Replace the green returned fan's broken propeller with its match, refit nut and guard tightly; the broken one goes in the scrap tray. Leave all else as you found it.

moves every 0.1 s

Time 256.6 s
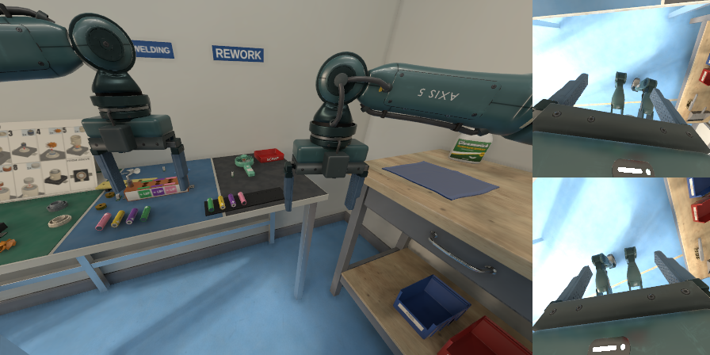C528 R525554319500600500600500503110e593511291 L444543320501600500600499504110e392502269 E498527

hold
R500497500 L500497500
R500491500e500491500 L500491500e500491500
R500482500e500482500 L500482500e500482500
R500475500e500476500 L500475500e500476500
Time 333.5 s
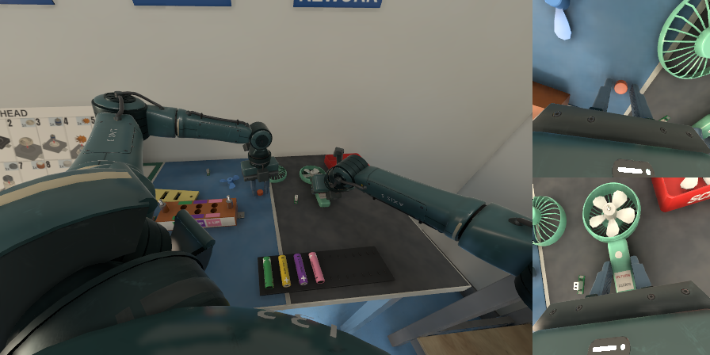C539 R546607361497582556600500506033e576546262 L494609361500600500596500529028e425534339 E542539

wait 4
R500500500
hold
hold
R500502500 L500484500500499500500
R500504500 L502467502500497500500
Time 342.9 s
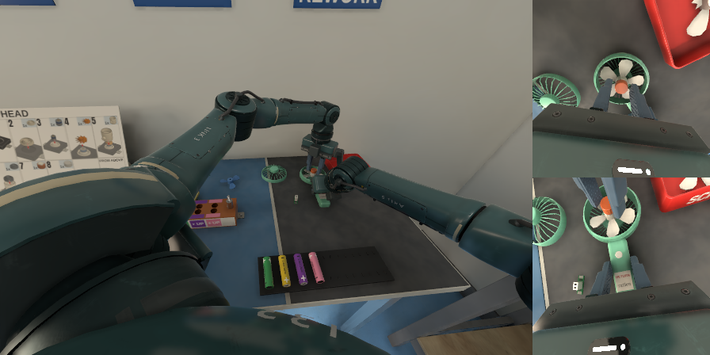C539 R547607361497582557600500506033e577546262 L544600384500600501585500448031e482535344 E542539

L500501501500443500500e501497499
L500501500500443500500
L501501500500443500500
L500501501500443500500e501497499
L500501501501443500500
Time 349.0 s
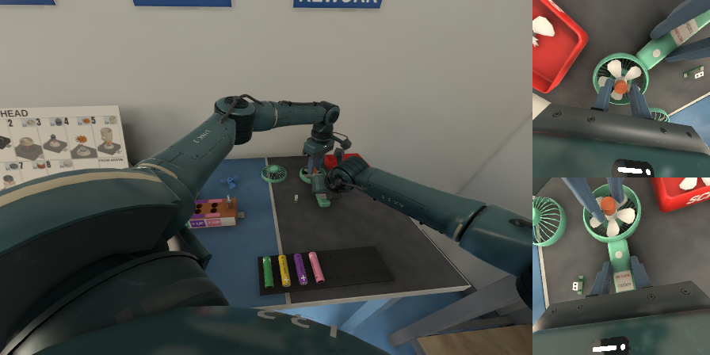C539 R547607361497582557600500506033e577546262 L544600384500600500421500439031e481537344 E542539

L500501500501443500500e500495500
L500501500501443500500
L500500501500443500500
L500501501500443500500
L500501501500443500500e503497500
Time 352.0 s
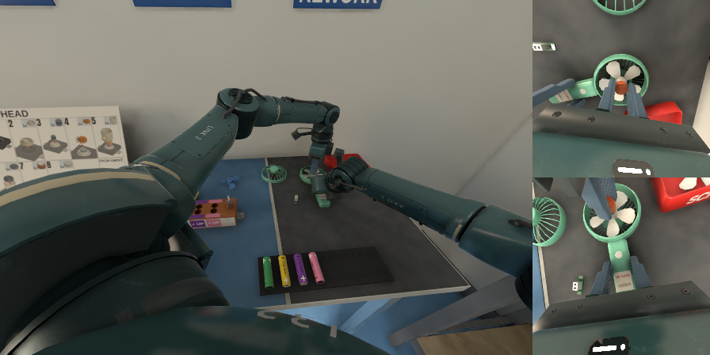C539 R547607361497582557600500506033e577546262 L544601384500600500538500593021e483533343 E542539

L500501500499557500500
L500501500499557500500
L500501500499557500500e499501500
L500501499499557501500
L499501499499557501500
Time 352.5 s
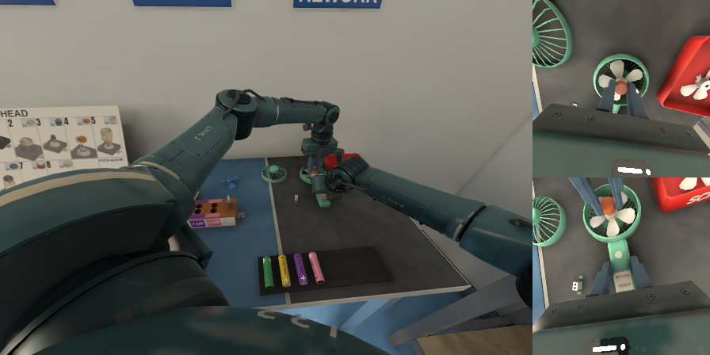C539 R547607361497582557600500506033e577546262 L544601384500600501600500506021e482534344 E542539

L499501499499557501500
L499501499499557501500e500501500
L499501499498556501500
L499501499499557501500
L499501500499557501500
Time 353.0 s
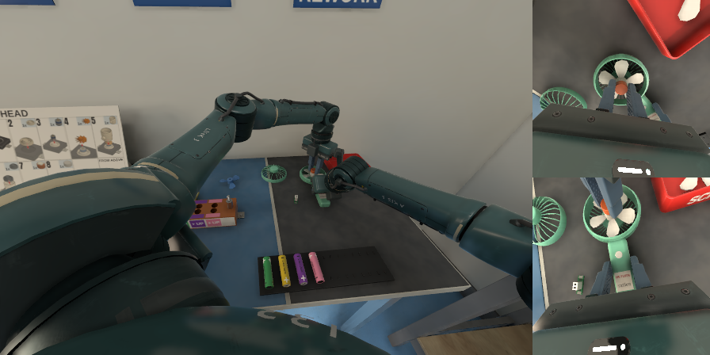C539 R547607361497582557600500506033e577546262 L544601384501600501558500418021e481536344 E542539

L499501500499557501500e502502500
L499501500499556501500
L499501500499557501500
L499501500499557501500e500500499
L499501500499557501500
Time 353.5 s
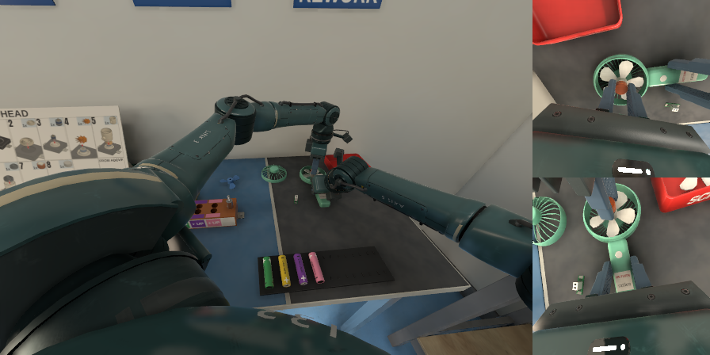C539 R547607361497582557600500506033e577546262 L544601384501600500461501408021e481537344 E542539

L499501501499557501500
L499501501499557501500
L499501501499557501500e500500499
L499501501499556501500
L499501501499556501500
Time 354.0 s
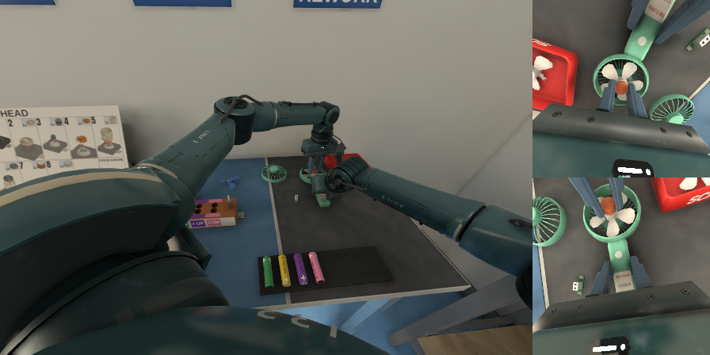C539 R547607361497582558600500506033e577546262 L544601384500600500401501485021e481538344 E542539

L499501501499557501500
L500501501499554501500e502500499
L500501501500534501500
L500501501500513500500
hold
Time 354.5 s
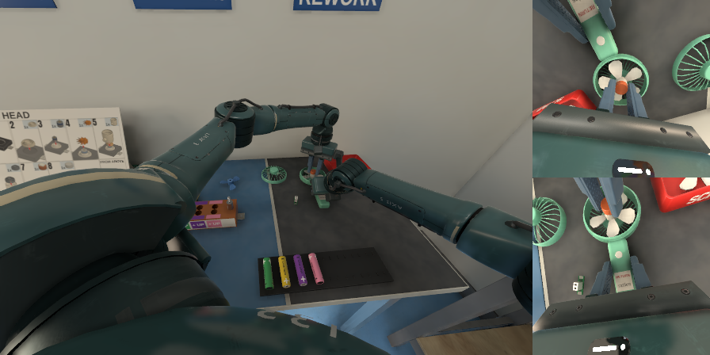C539 R547608361497582558600500506033e576547262 L544602384500600500415500553021e481540344 E542539

hold
L500501501500500500511
hold
hold
hold
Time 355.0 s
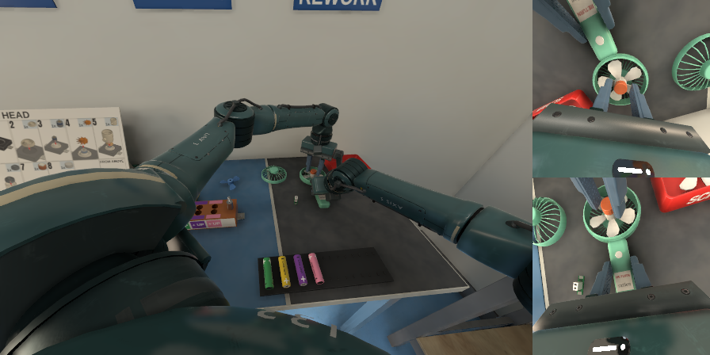C539 R547608361497582558600500506033e577547262 L544602384500600500415500553032e481540344 E542539

L501501500500497500500
L501501500500478500500
L501501500500457500500
L500500501500445501500
Re498503500 L500500501500443501500e502496499
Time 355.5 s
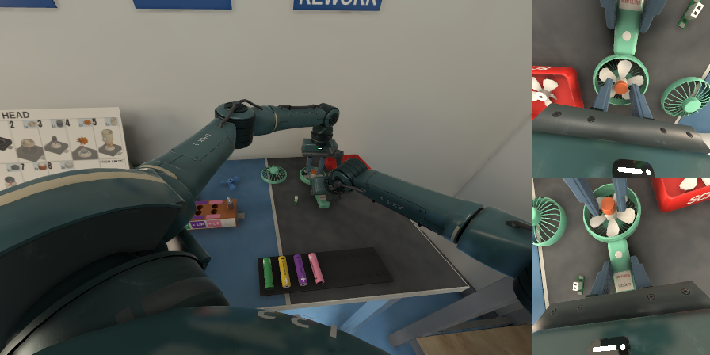C539 R547608361497582558600500506033e577547262 L544602384500600500400500495032e481540344 E542539

L500501501501443500500
L500501501501443500500
L500502501500443500500
L500501501500444500500e501497499
L500500500501443500500
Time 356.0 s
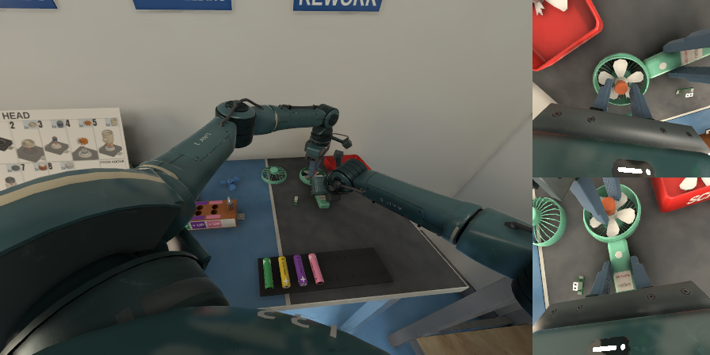C539 R547609361497582558600500506033e577547262 L544603384500600500443500418032e482540344 E542539

L500500500501443500500
L500501501500443500500e500498499
L500501501500443500500
L500500501500444500500
L500500500500444500500e501497500
